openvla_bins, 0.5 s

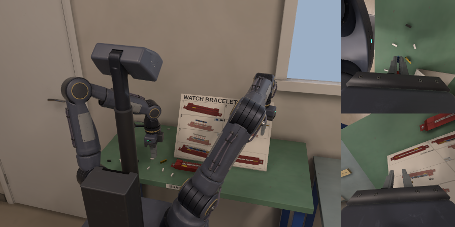R 371 75 1346, 4 88 47, -85 -22 48, 23. L -73 181 1409, 3 88 47, 20 -46 86, 5. Base. Camera 887, -3 -88 -47

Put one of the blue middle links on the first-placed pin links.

128 128 128 128 128 128 53 212 130 121 129 140 134 0 128 128 128
